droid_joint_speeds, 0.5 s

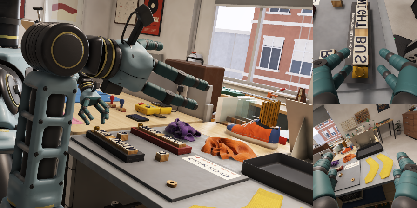R joints 21 35 48 143 -92 92 -65, 383 -293 398, 85 51 -12, 44 -82 -37, 112, tips 19 -66 131, 19 66 131, -19 66 131, -19 -66 131. L joints -39 57 59 85 110 -103 3, 307 525 96, 32 -64 -70, -89 -45 0, 52, tips 19 34 131, 19 -34 131, -19 -34 131, -19 34 131. Torso joints 685. Base. Camera 232 -885 458, 21 96 -19, 97 -19 13

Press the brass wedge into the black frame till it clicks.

[0.01, 0.01, 0.00, -0.01, 0.00, 0.00, 0.01, 0.00, 0.000, 0.000, 0.000, 0.000, 0.000, 0.000, 0.000, 0.000, 0.000, 0.000, 0.000, 0.000, -0.11, -0.09, 0.12, 0.11, 0.01, -0.03, 0.01, 0.54, 0.000, 0.000, 0.000, 0.000, 0.000, 0.000, 0.000, 0.000, 0.000, 0.000, 0.000, 0.000, -0.003, 0.000, 0.000, 0.000]
